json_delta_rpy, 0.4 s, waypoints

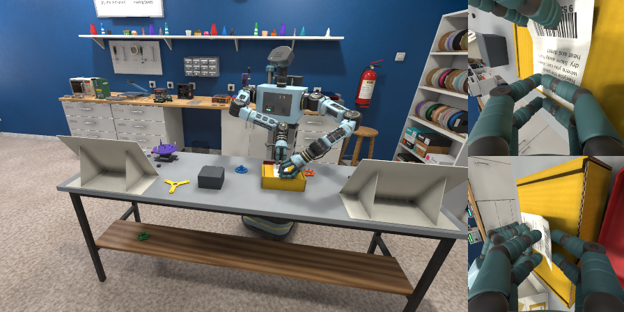R 480 174 95, 71 26 -66, -62 -23 -75, 10, tips 19 -13 131, 19 13 131, -19 15 131, -19 -13 131. L 568 213 83, 31 -64 -70, -32 63 -71, 0, tips 19 0 128, 19 -10 131, -19 -10 130, -19 1 129. Base. Camera 1557 472 637, -80 -43 -42, -48 87 2

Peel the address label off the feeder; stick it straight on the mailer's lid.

{"right": {"position": {"x": -3.6, "y": -30.4, "z": 14.4}, "rotation": {"roll": -1.9, "pitch": 5.2, "yaw": -0.1}, "thumb": {"thumb_x": 0.0, "thumb_y": -0.8, "thumb_z": 0.1}, "index": {"index_x": 0.0, "index_y": -0.1, "index_z": -0.1}, "middle": {"middle_x": 0.0, "middle_y": -2.0, "middle_z": -1.0}, "ring": {"ring_x": 0.0, "ring_y": -0.1, "ring_z": 0.0}}, "left": {"position": {"x": -0.3, "y": 0.4, "z": 6.1}, "rotation": {"roll": 0.2, "pitch": -0.1, "yaw": 0.0}, "thumb": {"thumb_x": 0.0, "thumb_y": 3.0, "thumb_z": 1.1}, "index": {"index_x": 0.0, "index_y": 4.9, "index_z": -2.0}, "middle": {"middle_x": 0.0, "middle_y": 0.0, "middle_z": -1.0}, "ring": {"ring_x": 0.0, "ring_y": 2.1, "ring_z": 0.0}}, "base": {"forward": 0.0, "left": 0.1, "turn_left": 0.0}}
